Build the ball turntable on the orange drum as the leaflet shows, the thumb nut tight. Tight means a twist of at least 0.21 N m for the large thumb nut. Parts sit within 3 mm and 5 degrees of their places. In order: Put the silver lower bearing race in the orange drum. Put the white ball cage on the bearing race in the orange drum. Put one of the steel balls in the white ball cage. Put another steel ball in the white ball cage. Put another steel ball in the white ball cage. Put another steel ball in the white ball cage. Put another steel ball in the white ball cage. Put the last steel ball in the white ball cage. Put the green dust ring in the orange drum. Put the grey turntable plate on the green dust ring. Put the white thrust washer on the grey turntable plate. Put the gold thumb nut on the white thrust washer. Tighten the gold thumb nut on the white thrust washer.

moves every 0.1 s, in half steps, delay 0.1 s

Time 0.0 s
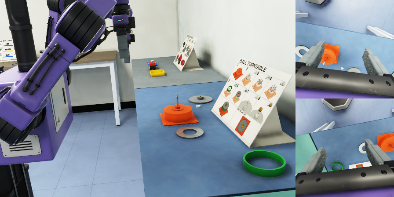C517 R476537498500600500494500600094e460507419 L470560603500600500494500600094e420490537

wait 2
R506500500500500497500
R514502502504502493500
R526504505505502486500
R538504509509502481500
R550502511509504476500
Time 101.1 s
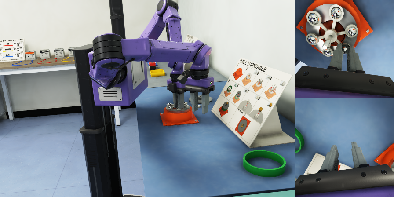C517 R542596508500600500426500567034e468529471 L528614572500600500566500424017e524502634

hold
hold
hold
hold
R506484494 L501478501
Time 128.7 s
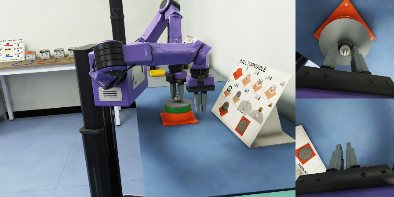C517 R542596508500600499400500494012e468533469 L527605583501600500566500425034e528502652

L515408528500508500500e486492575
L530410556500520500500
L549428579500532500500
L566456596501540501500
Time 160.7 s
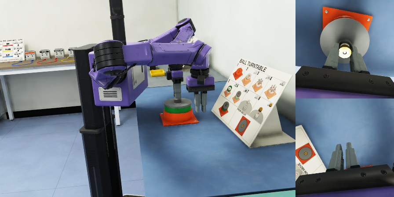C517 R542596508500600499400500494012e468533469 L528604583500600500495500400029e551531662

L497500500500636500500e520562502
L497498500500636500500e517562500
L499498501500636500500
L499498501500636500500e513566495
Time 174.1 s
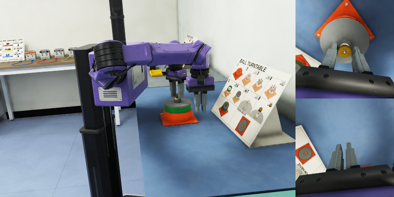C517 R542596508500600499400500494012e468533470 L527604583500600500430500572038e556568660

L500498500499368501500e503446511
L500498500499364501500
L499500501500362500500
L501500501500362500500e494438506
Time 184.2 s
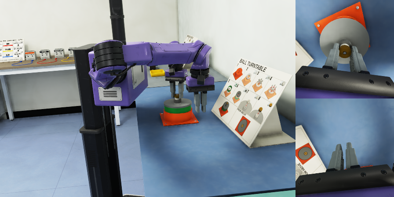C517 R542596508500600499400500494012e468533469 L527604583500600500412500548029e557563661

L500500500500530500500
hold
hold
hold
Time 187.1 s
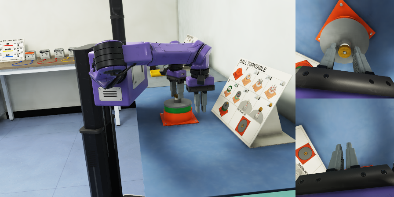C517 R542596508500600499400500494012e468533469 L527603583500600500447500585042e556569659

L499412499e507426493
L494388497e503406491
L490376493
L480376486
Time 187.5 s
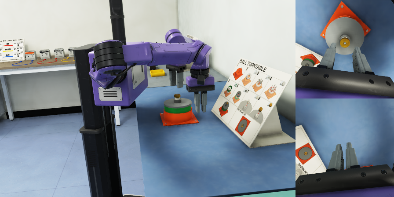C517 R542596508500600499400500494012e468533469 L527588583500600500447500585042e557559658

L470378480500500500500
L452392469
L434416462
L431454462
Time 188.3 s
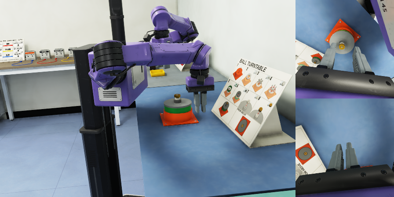C517 R542596508500600499400500494012e468533470 L512566574500600500447500585042e551533645

hold
hold
hold
hold
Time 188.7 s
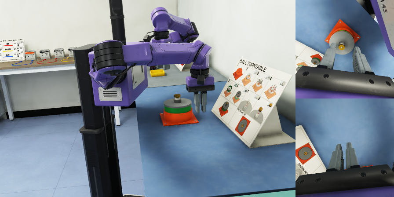C517 R542596508500600499400500494012e468533470 L512566574500600500447500585042e552534645

hold
hold
hold
hold
hold
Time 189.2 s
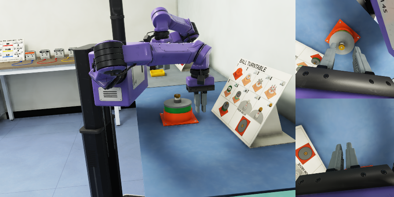C517 R542596508500600499400500494012e468533470 L512566574500600500447500585042e552534645

hold
hold
hold
hold
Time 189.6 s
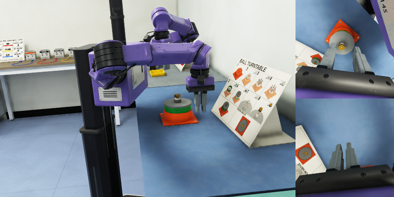C517 R542596508500600499400500494012e468533470 L512566574500600500447500585042e552534645

done
